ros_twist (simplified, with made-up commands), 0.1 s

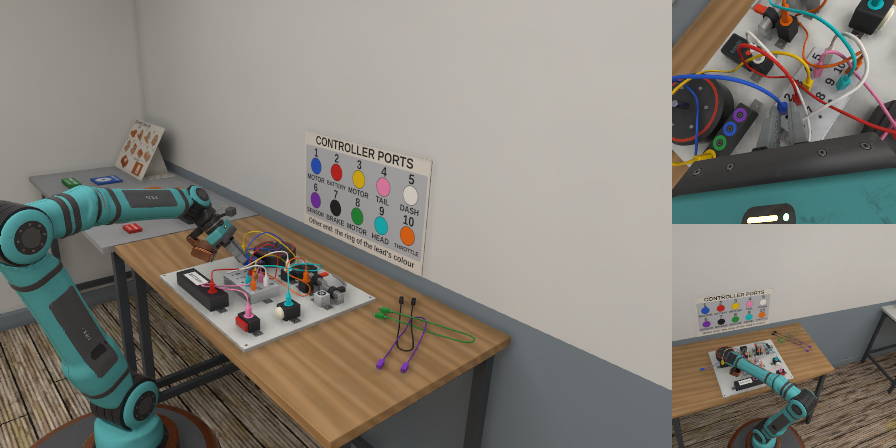R 459 -30 93, 39 -54 -75, -81 -59 0, 12. Base. Camera -463 -1189 725, 72 61 -33, 66 -75 3

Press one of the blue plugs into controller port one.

twist: {linear: {x: 0.000, y: 0.000, z: 0.000}, angular: {x: 0.00, y: 0.00, z: 0.00}}
gripper: {position: 0.000}
cmd_vel: {linear: {x: 0.000, y: 0.000}, angular: {z: 0.00}}
